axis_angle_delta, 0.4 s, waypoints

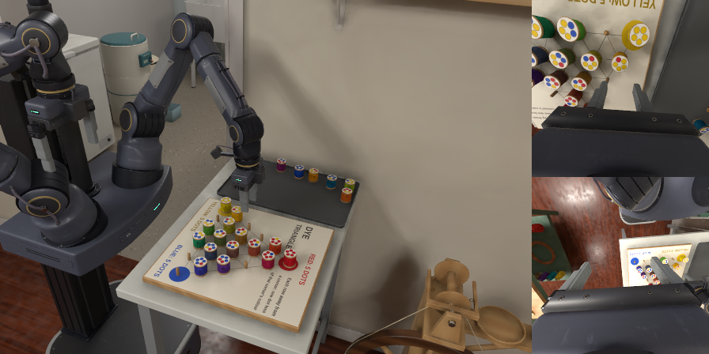R 220 -240 371, 0 0 -100, 0 100 0, 110. L 469 84 95, 4 0 -100, 2 100 0, 46. Base. Camera 813 -786 791, -27 79 -55, 94 35 4

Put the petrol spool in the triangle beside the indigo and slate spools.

right position: 0.0 0.0 0.0
left position: 7.9 13.5 0.0; rotation: 0.01 -0.95 0.30 7.3
base: 0.0 0.0 0.0
